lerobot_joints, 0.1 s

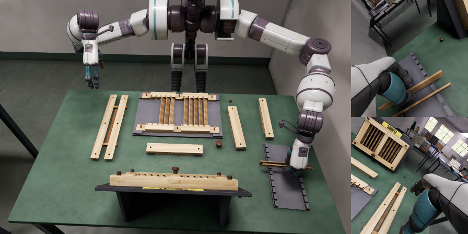R joints 32 70 37 134 77 -100 30, 501 -459 279, 0 0 -100, 100 0 0, 119, tips 21 -14 152, 30 130 154, 6 130 155. L joints 117 60 -90 83 78 -62 23, 842 441 53, -19 3 -98, -98 6 20, 0, tips 21 -48 153, 34 -69 155, 8 -69 154. Torso joints 376. Base. Camera 1410 -53 1055, -64 -2 -76, -3 100 0
{"right_j1.pos": 31.9, "right_j2.pos": 69.8, "right_j3.pos": 37.3, "right_j4.pos": 133.5, "right_j5.pos": 77.2, "right_j6.pos": -100.3, "right_j7.pos": 30.0, "right_grip.pos": 100, "right_thumb_x.pos": 21.3, "right_thumb_y.pos": -13.5, "right_thumb_z.pos": 151.9, "right_index_x.pos": 29.9, "right_index_y.pos": 129.6, "right_index_z.pos": 153.6, "right_middle_x.pos": 5.8, "right_middle_y.pos": 130.3, "right_middle_z.pos": 154.5, "left_j1.pos": 116.8, "left_j2.pos": 59.6, "left_j3.pos": -90.2, "left_j4.pos": 83.1, "left_j5.pos": 77.8, "left_j6.pos": -61.8, "left_j7.pos": 22.6, "left_grip.pos": 0, "left_thumb_x.pos": 21.3, "left_thumb_y.pos": -48.4, "left_thumb_z.pos": 152.7, "left_index_x.pos": 33.8, "left_index_y.pos": -68.8, "left_index_z.pos": 154.7, "left_middle_x.pos": 8.3, "left_middle_y.pos": -69.2, "left_middle_z.pos": 153.8, "t1.pos": 375.8, "forward.pos": 0.0, "left.pos": 0.0, "turn_left.pos": 0.0}

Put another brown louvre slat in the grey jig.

{"right_j1.pos": 31.8, "right_j2.pos": 69.7, "right_j3.pos": 37.4, "right_j4.pos": 133.5, "right_j5.pos": 77.2, "right_j6.pos": -100.3, "right_j7.pos": 29.9, "right_grip.pos": 100, "right_thumb_x.pos": 21.3, "right_thumb_y.pos": -13.4, "right_thumb_z.pos": 152.0, "right_index_x.pos": 30.0, "right_index_y.pos": 129.5, "right_index_z.pos": 153.6, "right_middle_x.pos": 5.7, "right_middle_y.pos": 130.2, "right_middle_z.pos": 154.5, "left_j1.pos": 119.2, "left_j2.pos": 59.6, "left_j3.pos": -88.9, "left_j4.pos": 85.0, "left_j5.pos": 79.9, "left_j6.pos": -66.2, "left_j7.pos": 20.7, "left_grip.pos": 0, "left_thumb_x.pos": 23.4, "left_thumb_y.pos": -64.9, "left_thumb_z.pos": 146.7, "left_index_x.pos": 31.7, "left_index_y.pos": -59.4, "left_index_z.pos": 151.2, "left_middle_x.pos": 8.0, "left_middle_y.pos": -62.1, "left_middle_z.pos": 150.5, "t1.pos": 376.0, "forward.pos": 0.0, "left.pos": -0.1, "turn_left.pos": 0.0}
